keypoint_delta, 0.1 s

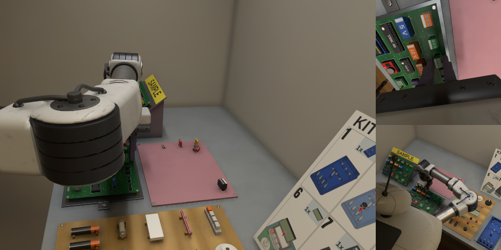R -125 405 687, 0 100 0, 97 0 26, 19. Camera 1293, 3 41 91, 100 -7 0

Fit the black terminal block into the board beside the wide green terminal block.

R500488500500499500500499500
